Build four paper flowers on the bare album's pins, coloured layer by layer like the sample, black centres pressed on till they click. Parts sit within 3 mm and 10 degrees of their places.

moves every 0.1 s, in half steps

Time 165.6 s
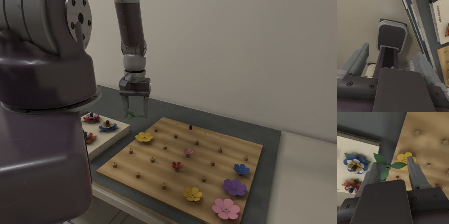C527 R470593427501600500600499499058e466475393 L380551373501600500592499539094e375439331

R385498493501480502500
R385498493498480501500
R383500492498478501500
R385502493500478503500
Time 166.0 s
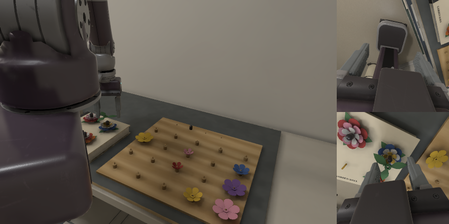C527 R446593426501600500599499513058e450475393 L380551373501600500592499539094e375439331

R385502493501480502500
R394506494501480502500
R407510494501480502500
R429512494500482503500
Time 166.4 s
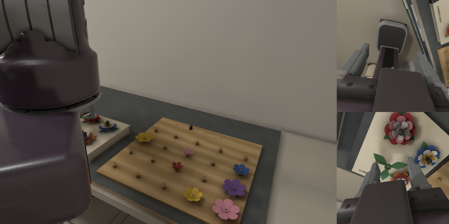C527 R425595425501600500596499527058e436477392 L380551373501600500592499539094e375439331

R452508497500486503500
R473504498
hold
hold
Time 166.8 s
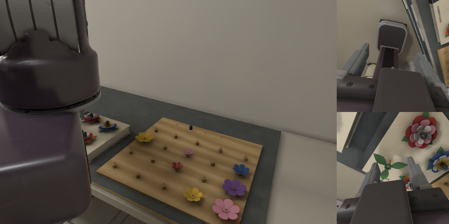C527 R418596424500600500594500533058e432479391 L380551373501600500592499539094e375439331

hold
R504500495
R505502491
R505506491
